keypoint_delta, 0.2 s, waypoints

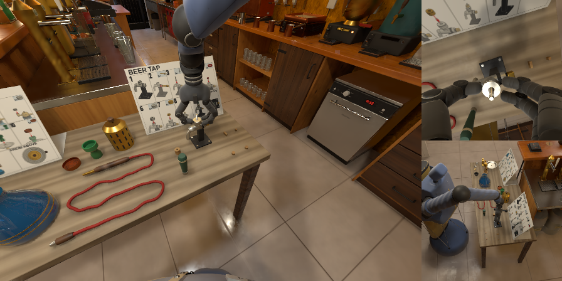R -56 424 530, 1 100 1, 99 -1 10, 35, tips 0 -29 159, 15 28 160, -15 28 160. Head 2 45. Camera 538, 0 71 71, 100 0 0

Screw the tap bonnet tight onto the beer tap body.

R501500500512500478487501521t500500500i500499500m500500500
